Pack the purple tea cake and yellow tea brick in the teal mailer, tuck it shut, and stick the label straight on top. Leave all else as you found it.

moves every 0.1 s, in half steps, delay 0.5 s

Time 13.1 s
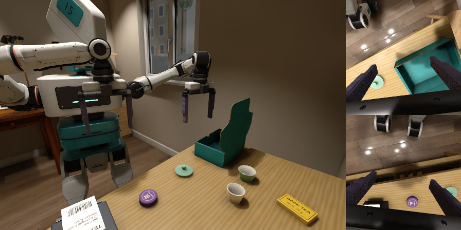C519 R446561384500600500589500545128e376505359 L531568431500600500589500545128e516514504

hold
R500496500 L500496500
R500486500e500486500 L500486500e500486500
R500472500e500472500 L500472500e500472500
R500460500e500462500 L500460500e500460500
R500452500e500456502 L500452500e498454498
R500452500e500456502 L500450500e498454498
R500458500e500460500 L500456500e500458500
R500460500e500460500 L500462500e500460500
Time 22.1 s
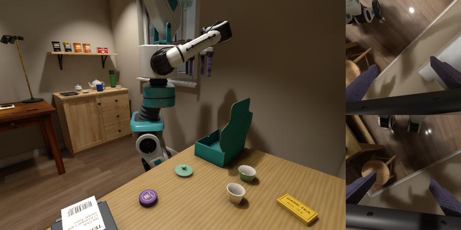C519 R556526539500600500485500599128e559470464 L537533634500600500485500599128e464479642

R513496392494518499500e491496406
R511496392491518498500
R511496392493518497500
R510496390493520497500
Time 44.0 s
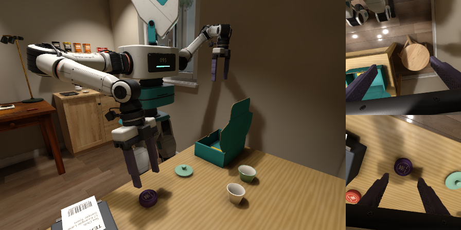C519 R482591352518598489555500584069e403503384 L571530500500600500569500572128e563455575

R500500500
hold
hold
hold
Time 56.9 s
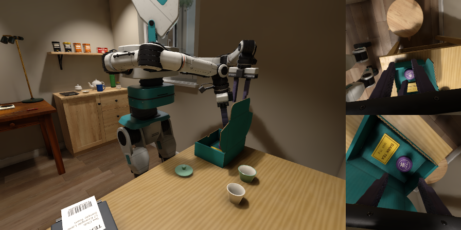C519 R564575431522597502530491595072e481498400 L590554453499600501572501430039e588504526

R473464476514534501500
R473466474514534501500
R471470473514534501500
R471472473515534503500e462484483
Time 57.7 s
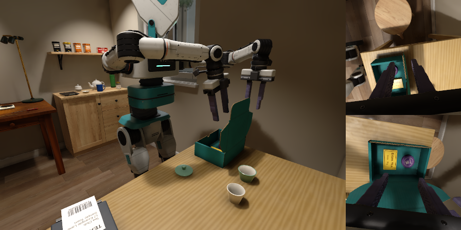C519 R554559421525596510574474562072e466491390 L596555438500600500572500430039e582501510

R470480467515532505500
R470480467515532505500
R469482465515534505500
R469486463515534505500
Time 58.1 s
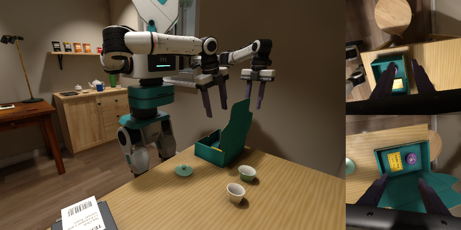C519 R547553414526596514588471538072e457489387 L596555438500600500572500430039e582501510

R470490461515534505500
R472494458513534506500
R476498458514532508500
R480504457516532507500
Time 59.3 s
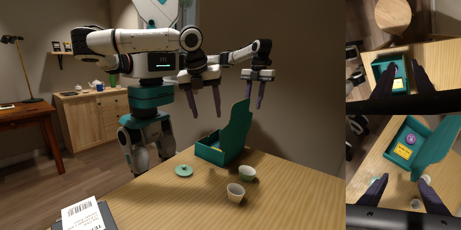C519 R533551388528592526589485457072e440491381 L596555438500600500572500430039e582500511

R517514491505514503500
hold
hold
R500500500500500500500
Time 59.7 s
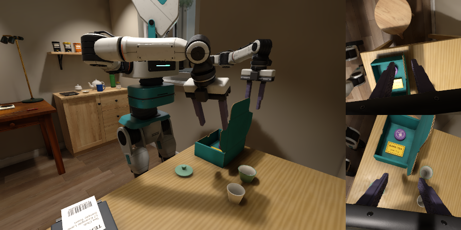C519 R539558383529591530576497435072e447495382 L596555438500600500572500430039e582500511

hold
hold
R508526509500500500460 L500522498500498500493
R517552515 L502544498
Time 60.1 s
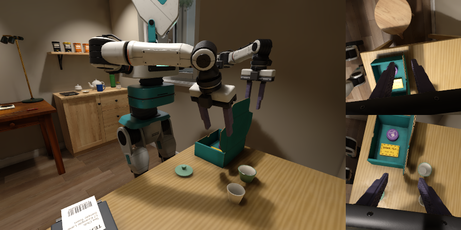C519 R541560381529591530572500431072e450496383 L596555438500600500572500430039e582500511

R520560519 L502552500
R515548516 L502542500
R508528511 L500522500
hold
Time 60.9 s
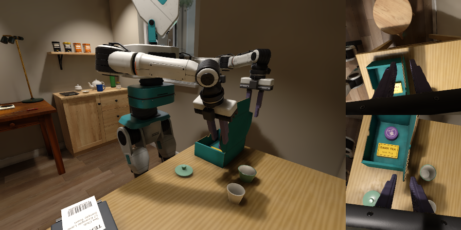C519 R545572385529591531572500431032e453502384 L596565437500600500572500431032e583506511

hold
hold
R500500500500500500468 L500500500500500500468
hold
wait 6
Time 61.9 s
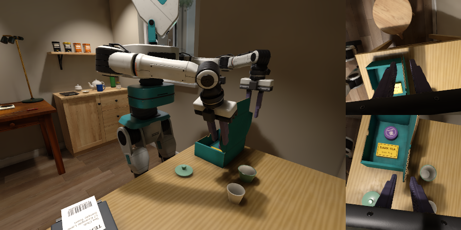C519 R545572385529591531572500430032e453502384 L596565437500600500572500431031e583506511

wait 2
R495500507500516500500 L497500505500484500500
R490500512500532500500 L491500508500468500500
R488500514500538500500 L489500508500462500500
R490500514500536500500 L489500506500462500500
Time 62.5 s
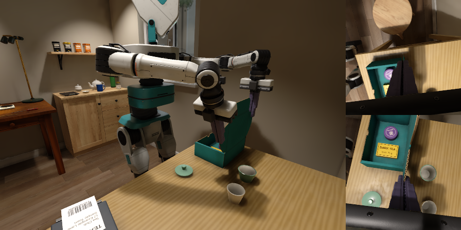C519 R545572385529591530572500430002e453502384 L596565437500600500572500431002e583506511

R491500516500536500500e475472496 L487500506500462500500
R493500518500538500500e477474498 L487500506500462502500
R493500518502538502500e488478500 L487500504500462502500
R495500517502538502500 L486500503500462502500e502496500
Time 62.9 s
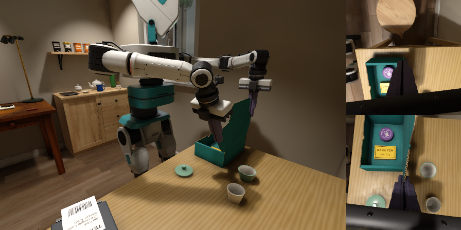C519 R544572387535591524557500418002e446500382 L595565439500600500584500445002e583507513

R495500517500538500500 L484500503500462500500
R497500519500538500500 L484500503500462500500
R499500518502538502500 L486500501500462502500
R501500518502538502500 L486500499502462502500
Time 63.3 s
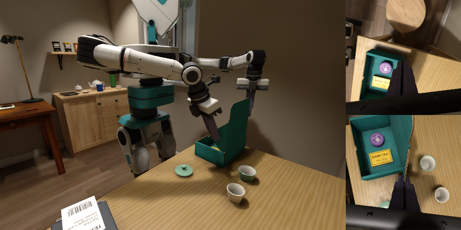C519 R542572391541590513532500405002e441495381 L592566440500600500596500471002e584507514

R501500518500538502500 L486500499500462502500
R501500518500538500500 L486500499500462500500
R504500520500538500500 L487500496500462500500
R505500517500538502500e534480510 L487500494500462502500
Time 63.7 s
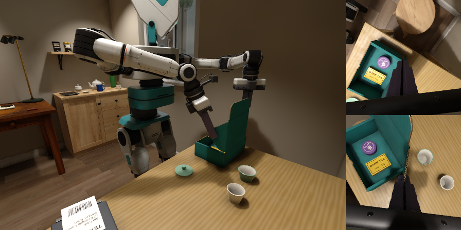C519 R541572395543590501503500400002e441490382 L589566441500600500600500500002e585507515

R507500517500538502500e541482513 L487500494500462502500
R507502517500538500500e541488515 L485502495500462500500
R505504517500536498500e539496515 L485504497498464498500
R506504519497536494500e540492517 L483502497495464497500
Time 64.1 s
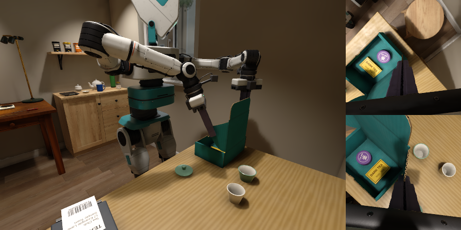C519 R542572399541590489475500403002e446486384 L586565440501600500596500529002e584508515

R506506519494534491500e542498519 L482506499491464494500
R502510520490532488500 L482508503486468490500
R497514519485524482500 L481512508481478485500
R491520518482514477500 L480516514478486480500
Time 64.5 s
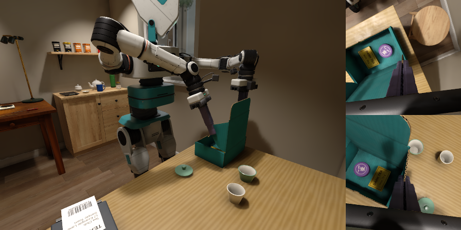C519 R543572402537590477448500414002e455484387 L583566439501600499584499554002e584508514

R488522514477506476500 L479520518475492476500
R488524512475502476500 L479524518475498474500
R488528512475502474500 L483526517475500474500
R490528510475502474500e547554522 L483526517475500474500
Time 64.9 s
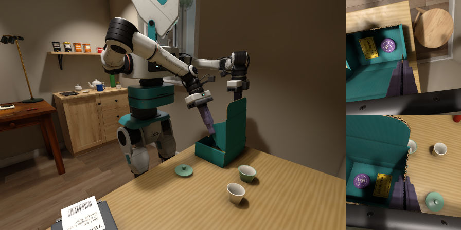C519 R543574406540583461430500429002e464485391 L579567439511599490569500572002e586510519

R492528510475500476500e548556528 L484528515475500474500
R493528507478500478500e547554532 L486528513477500476500
R495518505487500486500e531534525 L491516506485500486500
R498506502497500496500e510508508
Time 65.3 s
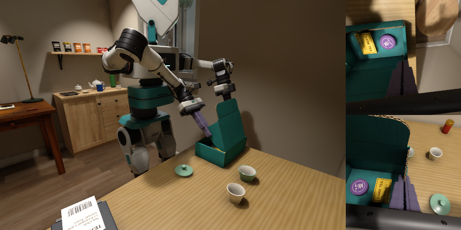C519 R541579409554564446428501430002e471494393 L575572443530591471567501574002e588515529

Re503496504 L502500498
hold
hold
L500500500500500500540
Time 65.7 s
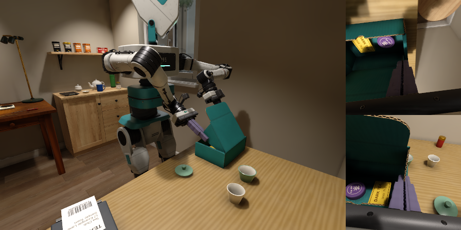C519 R539584411563545437429502430002e480504399 L572577446545578457567502574002e588520534

L500500500500500500540
L500500500500500500540
L500500500500500500540
L500500500500500500540
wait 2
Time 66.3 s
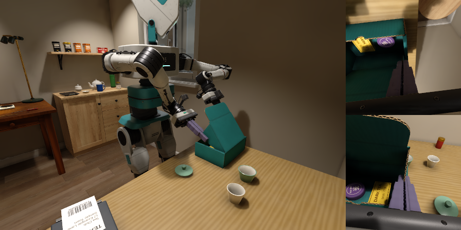C519 R539584411563545437428502430002e481503399 L572577446544579457568502574002e588520534

hold
hold
hold
L496496503
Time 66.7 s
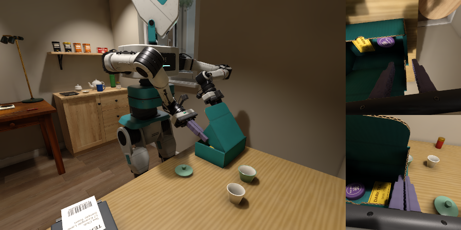C519 R539584411563545437428502430002e481503399 L572577446544578457568502574042e588520534

L478470522502502500500
L459442542506506497500
L458436546511516492500e506460497
L464442539516526489500e506454497
L470444534520530486500e502454491
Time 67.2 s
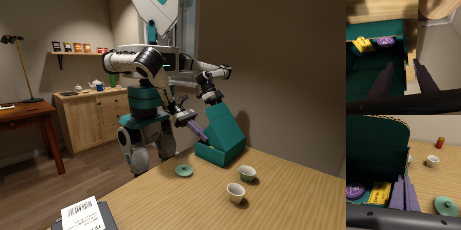C519 R539584411563545437428502430002e481503399 L572577446544579457568502574048e588520534

L471442530522530486500e501448484
L473436521520530486500
L480432514520530486500
L488430502520532486500
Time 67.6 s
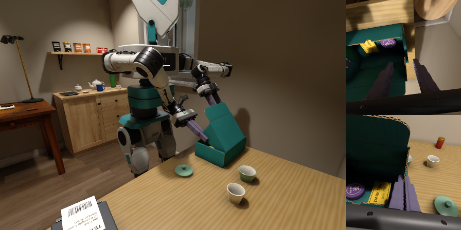C519 R539584411563545437428502430002e481503399 L564566454544579457574496567048e589513535

L494432489520532488500e492432491
L502436475518530489500e491428494
L510440464518530487500e490442490
L518450456518532487500
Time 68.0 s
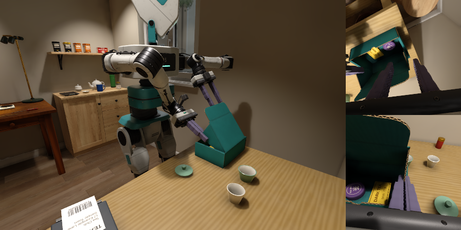C519 R539584411563545437428502430002e481504399 L558552460542581459586479547048e589502532

L525460447518532489500
L530472440516532489500
L529484438516532487500
L531496435516532487500
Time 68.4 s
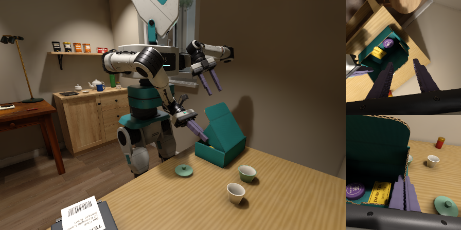C519 R539584411563545437428502430002e481503400 L557538456541582461591465522048e587488530

L529506436516532487500
L525522438514532487500
L516538444514532487500
L501552459516534487500
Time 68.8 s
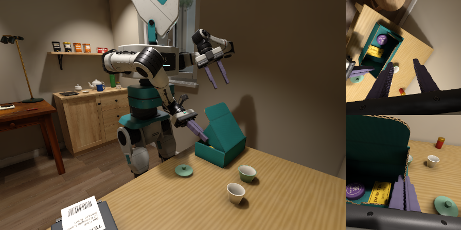C519 R539584411563545437428502430002e481503400 L562530445539584463590456494048e585485524

L483560475514534487500
L467560496512530490500
L456556514513526492500
L458550526507516495500
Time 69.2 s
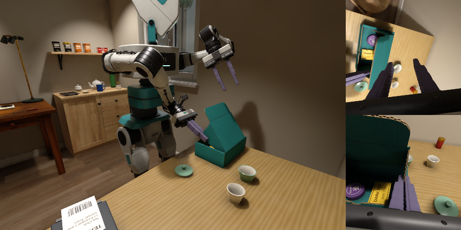C519 R539584411563545437428502430002e481503400 L568533431537586464581451467048e583487516

L465548531
L476552525
L485560517
L497562507
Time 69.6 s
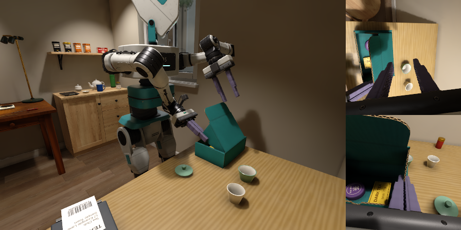C519 R539584411563545437428502430002e481503400 L563545427536586465566450444048e582491512

L506558497
L511546492
L510532490
L504512499
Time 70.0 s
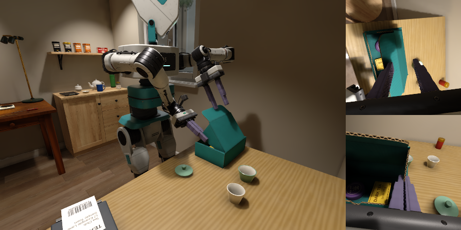C519 R539584411563544436429502430002e481504400 L556555433536586465562449440047e583496512

L495492507
L492476510
L493468507
L497478505
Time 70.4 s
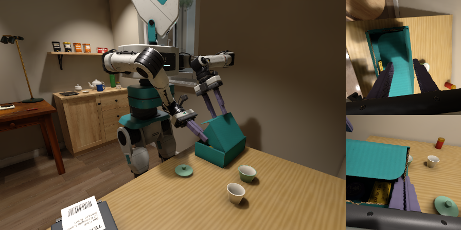C519 R539584411563544437428502430002e481504400 L557565432536586465562450440047e583501511

hold
hold
hold
hold
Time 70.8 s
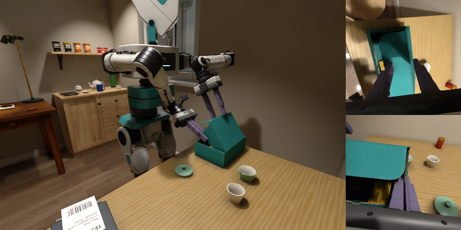C519 R539584411563545437428502430002e481503399 L556562433536587465563450440048e583499512

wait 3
R500502502500500500540
R500502502500500500540
R500502500502500500540
R500500500502500500540
R502498500500500500540
R502498500500500500540
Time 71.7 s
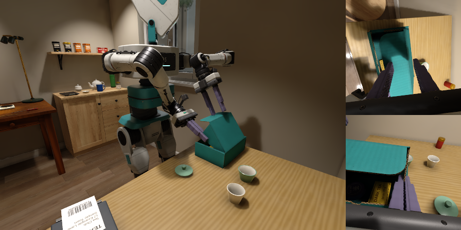C519 R539584411563545437428502430002e481504400 L556560434536587465563450440048e583499512

R500500498500500500540
R500500498500500500522
R500500500
L502502500
